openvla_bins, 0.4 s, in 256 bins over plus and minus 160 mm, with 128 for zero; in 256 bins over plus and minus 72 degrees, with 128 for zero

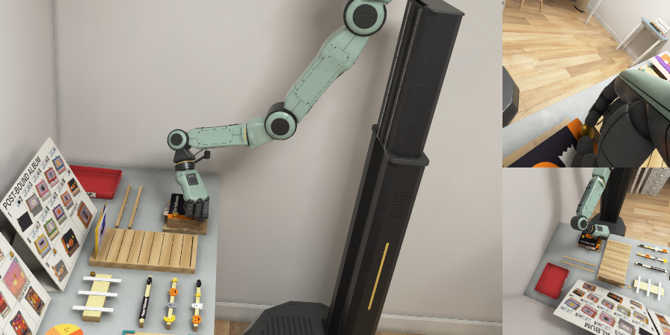R -182 169 1862, -10 89 44, 47 43 -77, 6, tips 22 37 128, 24 73 130, 8 52 83, -14 49 74. Base. Camera 1071, 12 -88 -46

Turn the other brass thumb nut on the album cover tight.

126 127 130 120 185 157 0 128 128 128 128 128 128 128 129 124 128 130 125 128 128 128
